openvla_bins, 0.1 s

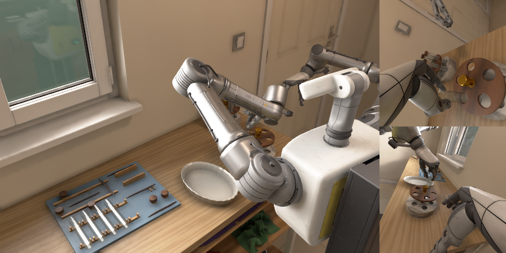R 466 -109 1602, -11 97 20, -97 -6 -23, 104, tips 9 -10 133, 25 112 135, 6 113 135, -11 113 131. L 248 -11 1460, -41 74 53, -4 56 -83, 10, tips 16 -32 134, 17 -68 135, 7 -49 67, -11 -47 60. Base. Camera 1799, -1 -84 -54

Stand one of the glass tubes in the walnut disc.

128 128 128 128 128 128 255 128 128 128 128 128 128 128 128 128 128 128 128 128 129 129 128 128 128 0 128 128 128 128 128 128 128 128 128 128 128 128 128 128 128
